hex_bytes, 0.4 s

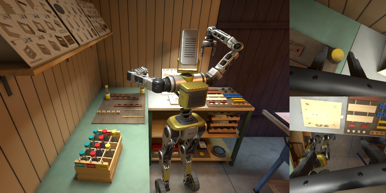R 574 320 1477, 0 100 0, 96 0 29, 110. L -32 654 1668, -12 82 55, 98 0 22, 48. Base. Camera 826, 0 45 89, 100 0 0

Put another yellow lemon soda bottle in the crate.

8008008008008008000007E7802826800800800EDC800800800
